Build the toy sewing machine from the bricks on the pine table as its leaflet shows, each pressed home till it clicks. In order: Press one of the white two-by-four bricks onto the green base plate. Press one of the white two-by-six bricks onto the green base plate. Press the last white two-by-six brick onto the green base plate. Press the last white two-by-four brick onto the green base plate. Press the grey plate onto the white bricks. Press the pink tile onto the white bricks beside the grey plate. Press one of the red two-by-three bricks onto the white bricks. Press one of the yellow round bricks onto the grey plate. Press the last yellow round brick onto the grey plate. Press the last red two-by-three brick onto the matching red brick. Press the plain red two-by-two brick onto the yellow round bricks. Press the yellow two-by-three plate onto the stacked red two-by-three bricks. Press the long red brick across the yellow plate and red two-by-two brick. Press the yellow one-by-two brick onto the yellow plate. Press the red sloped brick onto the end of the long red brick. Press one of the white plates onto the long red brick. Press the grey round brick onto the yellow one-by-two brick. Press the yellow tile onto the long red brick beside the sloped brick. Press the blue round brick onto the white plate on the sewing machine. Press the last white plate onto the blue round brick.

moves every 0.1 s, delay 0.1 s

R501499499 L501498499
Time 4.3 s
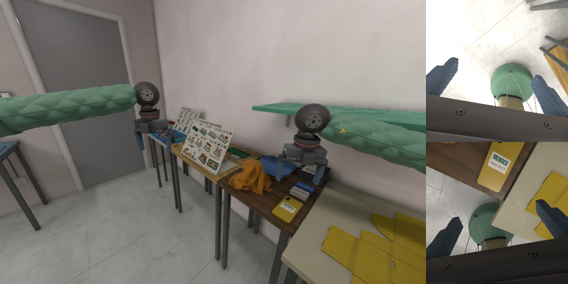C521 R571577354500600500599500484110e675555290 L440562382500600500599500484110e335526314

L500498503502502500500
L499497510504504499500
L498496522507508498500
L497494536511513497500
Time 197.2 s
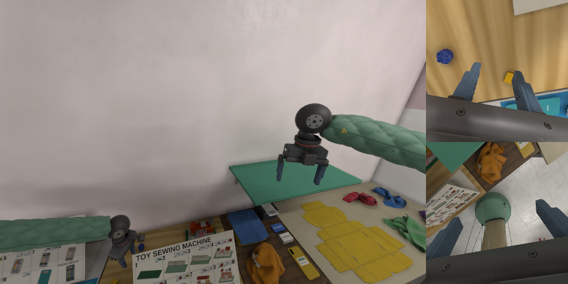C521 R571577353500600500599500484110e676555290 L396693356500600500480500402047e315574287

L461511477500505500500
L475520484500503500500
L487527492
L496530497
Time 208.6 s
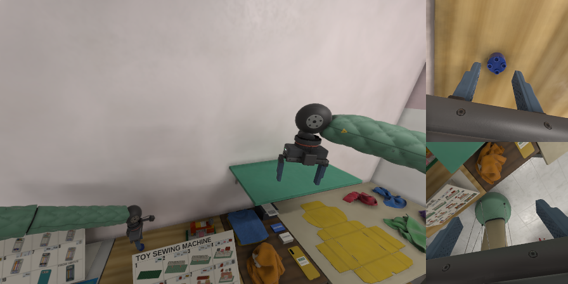C521 R572577353500600500599500484110e675555289 L394710387500600500531500405047e326582308

hold
hold
L501502499
L501506500
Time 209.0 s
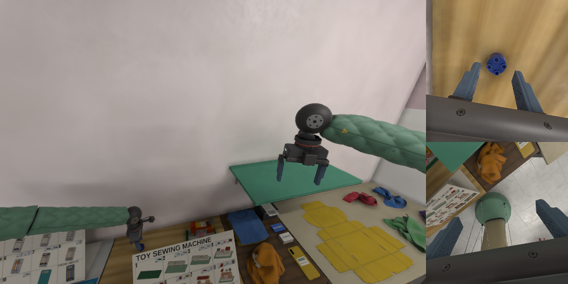C521 R571577353500600500599500484110e676555289 L394710387500600500531500405047e326583308

L501510500e508505511
L501512499e508505511
L500511499e509506512
L500508499e507506509
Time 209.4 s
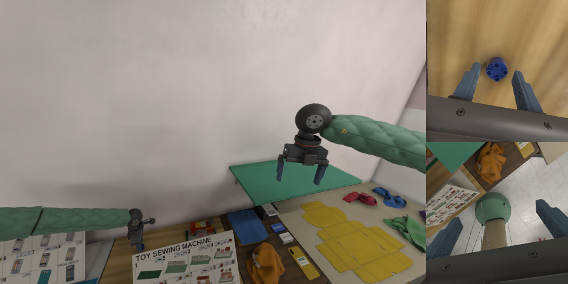C521 R571577353500600500599500484110e675555289 L394715387500600500531500405047e328584310

L501502499
hold
hold
L501498499500500500470
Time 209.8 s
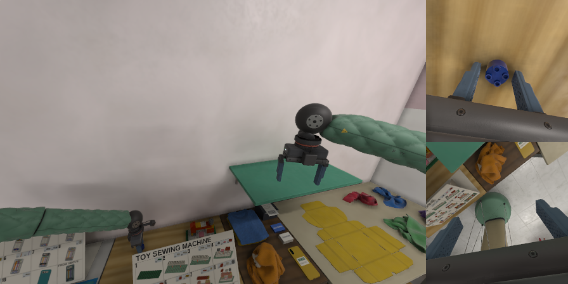C521 R571577353500600500599500484110e675555289 L394717387500600500531500405047e328585311

hold
hold
hold
hold
hold
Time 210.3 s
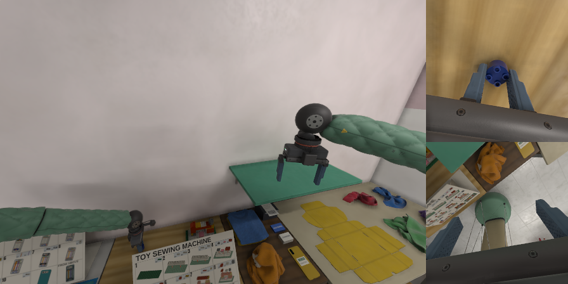C521 R571577353500600500599500484110e675555289 L394717387500600500531500405030e328585311

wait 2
L507495500
L515491502500498500500
L528485506500496500500
L540480508500495500500
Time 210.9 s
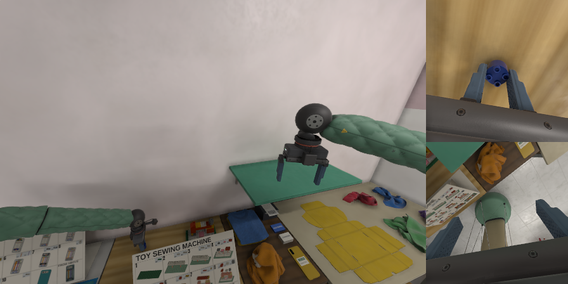C521 R571577353500600500599500484110e676555289 L399715388500600500533500406030e329585312

L547476510500494501500
L549475510500493500500e522502528
L550474511500493500500e524499530
L551473511500493500500e527501531
